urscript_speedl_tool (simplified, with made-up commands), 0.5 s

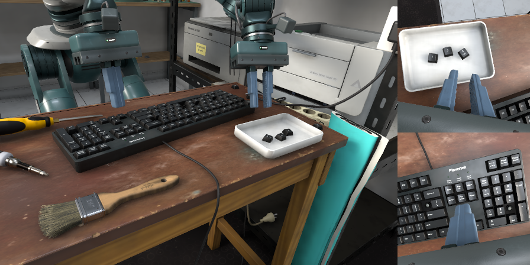R -138 216 493, 19 96 -23, -77 0 -64, 0. L 146 223 549, 10 87 -47, -98 1 -20, 19. Base. Camera 289, 3 49 87, 100 -7 0

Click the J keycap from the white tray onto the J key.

right: speedl(in_tool([0.000, 0.000, 0.000, 0.00, 0.00, 0.00]), a=5)
right: rq_move(255)
left: speedl(in_tool([0.061, -0.060, 0.078, 0.40, 0.07, -0.69]), a=5)
left: rq_move(211)
set_base([0.000, 0.000, 0.000])
